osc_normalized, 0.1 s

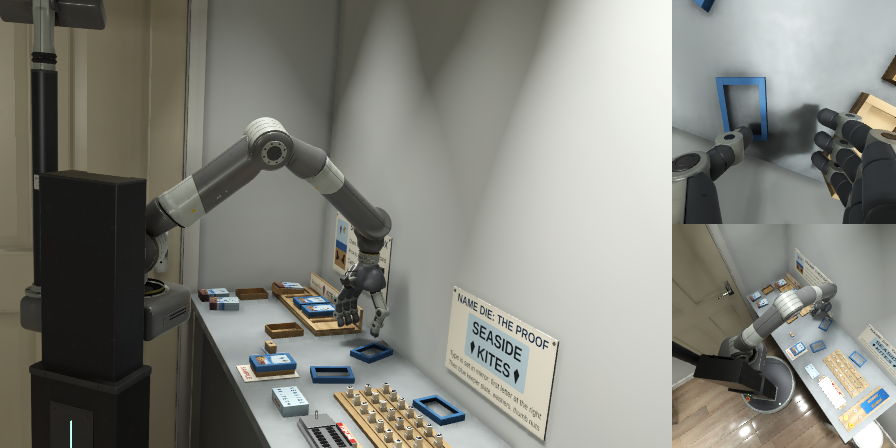R 455 -450 71, 1 3 -100, 45 89 3, 76, tips 0 -51 176, 30 48 178, 0 49 178, -30 48 178. Base. Camera -1189 -888 658, 94 30 -18, 32 -94 7

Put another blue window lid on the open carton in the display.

[-0.077, -0.085, -0.017, -0.003, -0.005, 0.029, -0.01, 0.000, 0.000, 0.000, 0.000, 0.000, 0.000, 0.000, 0.000, 0.000, 0.000, 0.000, 0.000, 0.000, 0.000, 0.000]
